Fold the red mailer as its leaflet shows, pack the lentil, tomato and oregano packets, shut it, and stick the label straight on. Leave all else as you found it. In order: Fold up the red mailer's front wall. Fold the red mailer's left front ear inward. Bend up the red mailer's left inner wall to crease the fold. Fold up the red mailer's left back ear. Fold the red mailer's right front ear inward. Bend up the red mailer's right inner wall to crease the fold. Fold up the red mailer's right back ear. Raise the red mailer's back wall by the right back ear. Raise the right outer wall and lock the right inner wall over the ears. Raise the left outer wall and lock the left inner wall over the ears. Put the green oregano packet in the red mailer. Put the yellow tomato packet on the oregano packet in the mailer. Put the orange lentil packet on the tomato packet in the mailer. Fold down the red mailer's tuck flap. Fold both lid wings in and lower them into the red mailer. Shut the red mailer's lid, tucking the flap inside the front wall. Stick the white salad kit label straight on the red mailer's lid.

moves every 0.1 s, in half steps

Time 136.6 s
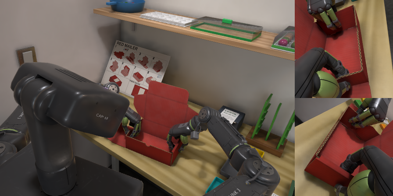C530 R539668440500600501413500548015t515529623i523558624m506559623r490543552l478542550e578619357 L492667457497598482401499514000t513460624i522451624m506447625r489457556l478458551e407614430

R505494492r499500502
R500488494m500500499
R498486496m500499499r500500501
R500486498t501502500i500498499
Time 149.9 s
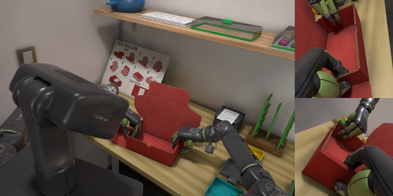C530 R541667438473595517417468546010t516533624i524558625m507558625r490545558l478542551e583628347 L492668456498599484401500514000t512460623i522450624m506447625r489457556l478458550e407615430

R500500500r500499499
hold
hold
Rt500502500
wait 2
R500502498t500496499i500507500m500507500r500499501l500499502 L496522498t507466482i496515493m498517490
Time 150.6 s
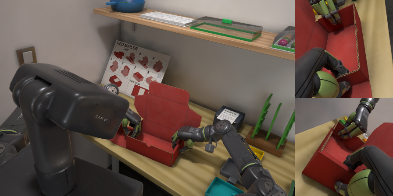C530 R541666438473595516417469546010t516534624i524558625m507558625r490544557l478542551e583627348 L492668456498599484401501514000t512460623i523451624m506447625r489457556l478458550e406615430

Rt500494499i500509500m500508500r501496504l500499503 L494522496t506473487i497511495m499514492
R500506500t499494500r500497505l501498505 L494524494t505479492i498508497m499511495
Ri500503501r500497508l500499503 L493524491t504483493i498506497m500509495
R500508500t499499501r500498508l501498504 L493526489t505485495i499505498m502508496e500502500
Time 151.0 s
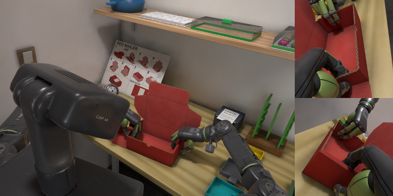C530 R541666438473595516417468546024t515528624i524566625m507566625r490540562l478540556e583628347 L492668456498599484401500513000t512461624i523450625m506447625r489457556l478458551e406615430

R498510500r500499508 L491526487t505487496i499504498m500507496
Rr500500506l501499503 L491526485t504489497m499507497
Rr500501505 L491526485t504490497i499504499m499506497
Rr500501505 L491526485i499503499m499506498
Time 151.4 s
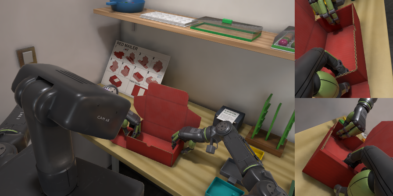C530 R542667438473595517417468546024t515528624i524566626m507566625r490538567l479539559e583628347 L492668455498599485401500513000t511461624i523449625m507447625r489457556l478458551e405615430

Lt505491498
hold
Lt506492498i500503499m499506498
Rr500502503 Lm499505498
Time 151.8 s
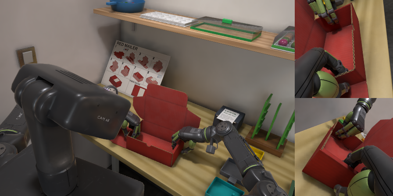C530 R542666438473595517418468546023t515528624i524566626m507566625r490538568l479539559e583628347 L491669455498599484401500513000t510461624i523449625m506447626r489457556l478458551e405615430

hold
Rr500502502
R492510501
R492512501r500502501
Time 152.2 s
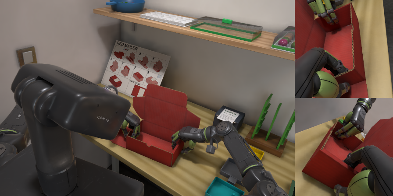C530 R542667438473595517418468546023t515528624i524566626m507566625r490539568l479539559e583628347 L491669455498599484401500513000t511461624i523449625m506447625r489457556l478458551e404615430

R494516502
R494520500r499502501
R494522500r499502501
R496526500
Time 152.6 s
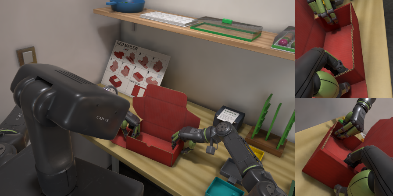C530 R542667438473594518418467546023t515528624i524566626m507566625r490541565l479539559e583628346 L491669455498599484401500513000t511461624i523449625m506447625r489457556l478458551e404615430

R496530500
R496532498
R496534498r500500502
hold
hold
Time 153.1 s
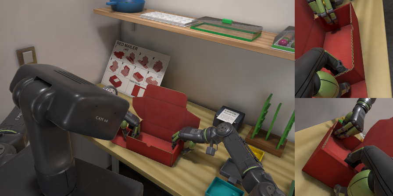C530 R542667438473594520418466546023t515528624i524566626m507566625r490542565l479539559e583629346 L491669454498599484401500513000t511461624i524449625m506447625r489457556l478458551e405615430

Rr501499502
Lt504492498
Rr501498502
R496534498
Rr500498502
L500500502500500500500
Rr500498503
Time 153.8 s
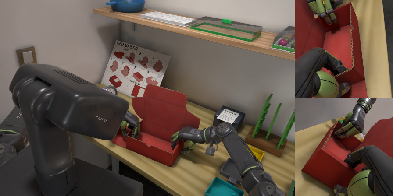C530 R542667438473594520417466545023t515528624i524566626m507566625r490541565l479539559e583629346 L491669455498599485401500513000t511461624i524449625m506447626r489457556l478458551e404615430

hold
hold
L500500502500500500500
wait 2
Lt502491497m500504498
Rt500499500i500501500m500501500
Rt500496500i500504500m500504500 L500506498498500502500t501496499i499502499m500502499
R498532496 L498512494496500504500t500501500i500499500m499500500
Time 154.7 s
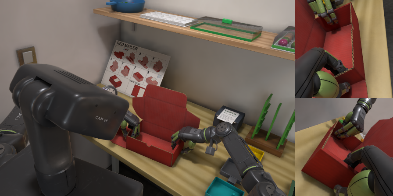C530 R542667438473594520417467545024t515527624i524566626m507567625r490540566l479539559e583629346 L491669455498599485401500513000t511461624i524449625m506447626r489457556l478458551e404615430

R496528496 L499514492496502504500t500503500i500497500m500498500
R496522498 Lt501505500i500495500m500495500
R496516498 L498510496t502511500i500487500m500487500r500502502l500501502
R496512498 L498506498t503522500i500477500m500478500r500501504l501502506
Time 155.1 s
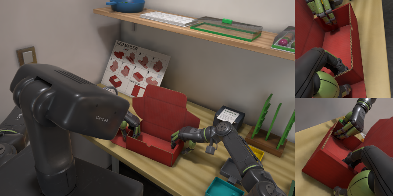C530 R542667438473595518417467546031t515524624i524570626m507570625r490539566l479539559e583628347 L491670454498599484401500514010t512467624i523443625m506441626r489457557l478458551e404615430

R496502498r499500502 L498500498t503530500i500471501m500469500r501503508l501501506
R496492498 L498490498t502527500i500471500m500473500l501501506
R496478498 L498478498r501501506l501501505
R496466498498500500500 L498464498t501507500r500500507l500500505
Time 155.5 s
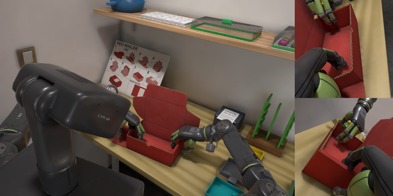C530 R541665438473595516417469546031t515524624i524570626m507570625r490539568l479539559e583627347 L491668454497598483401499514074t514498625i524409626m506409626r490460565l479461558e404614430

R494460494494502494500r500500499 L498452496r500500503l500500502
R489462493491504483500 L498446496r499500500
R482464495488504477500r501501499 L490444503500500494500r500500498
R476466496482504473500e488444531 L477446516503500488500r500500498l500500499e476484494
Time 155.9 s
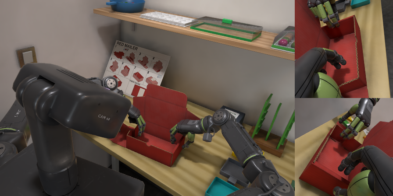C530 R540658437483598510416480550031t515524624i524570626m507570625r490539567l479539559e584620349 L490657454498598483401500514078t515500625i524407625m506407626r490460567l479461560e403610430

R470472502482506473500r500501499e481444537 L455454537506500474500e454500492
R463478507488506477500 L436466553509500461500e437520485
R457490513491504483500 L428480569512494451500
R451502516495502490500 L432486577510482447500
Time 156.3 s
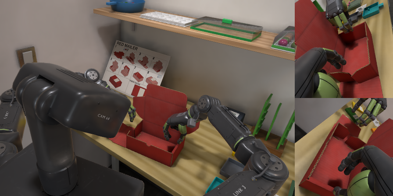C530 R533653438500600500416500554031t515524624i524570626m507570625r490540567l479539559e579611356 L480649466524596489404526513078t515500625i524407625m506407626r490460566l479461560e390613426

R461522515496502496500 L442498576508474450500
R477540508 L453510569507474456500
R492556501500500500500 L466528548504480468500
R500564498 L480544525501488484500
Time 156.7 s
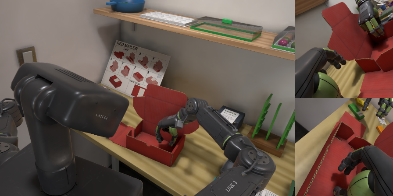C530 R527662441502600498416503555031t515524624i524570626m507570625r490540567l479539559e576614360 L470651482555584500416555499078t515500625i524407625m506407626r490460566l479461559e382625422

R502560496e496524504 L491544507500496494500
R500550496 L498534500
R500538498 L500520498
R500528498 L500506496
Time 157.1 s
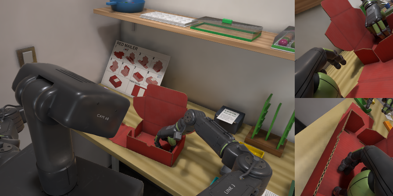C530 R527673441502600498416503555031t515524624i524569626m507570625r490540567l479539559e575619360 L469659483557582501418557497078t515500625i524407625m506407626r490460566l479461559e383629421

R502520496
R504522494
R504524494i500503501
Ri500504501
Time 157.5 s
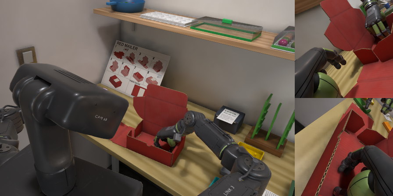C530 R527673441501600499416501555030t515523624i524567625m507569625r490540567l479539559e575620360 L468659483557582501418557497078t515500625i524407625m506407626r490460566l479461559e383630421

Rm500501501
Ri500505501
hold
Ri500506501
Rt501501500 L502498500
Ri500507501m499502501 L504498502
Ri500507502
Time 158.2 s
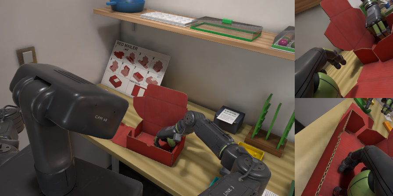C530 R527673441501600499416501555030t515524624i524568624m506570625r490540567l479539559e575620361 L468659483557582501418557497078t515500625i524407625m506407626r490460566l479461559e383630421

hold
Ri501508502m500501502
hold
Ri501509502m500502502 L502500498
L506508498
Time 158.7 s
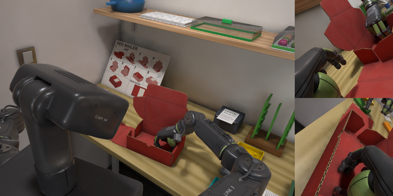C530 R527673441501600500416501555030t515524624i524568625m506570625r490540567l479539559e575620360 L469659483557582501418557497078t515500625i524407625m506407626r490460566l479461559e384630421

Ri501510502 L508518499
L514528497500502500500
L521530494
Ri501511502 L529518486
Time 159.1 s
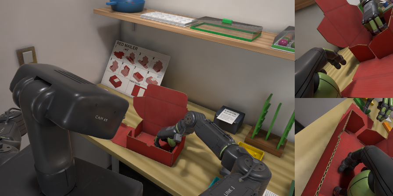C530 R527673441501600500416501554030t515524624i524568625m506570625r490540567l479539559e575620360 L472665482557582501418557498078t515500625i524407625m506407626r490460566l479461559e386633422

L532506478
Ri501512502 L526494472
Rm500502502 L519484467
L513476463
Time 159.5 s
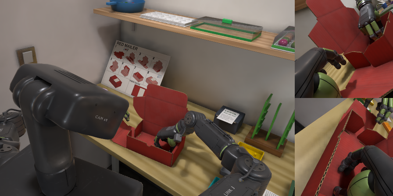C530 R527673441501600500416501554030t515524624i524568625m506570625r490540567l479539559e575620360 L477663476557582501418557498079t514501624i524407625m506407626r490460566l479461559e384633421

Ri501513502 L507470464500498498500
L507462464500496496500
L511458467500492494500t502498500
Rt500499500m501503501 L516456469500490494500
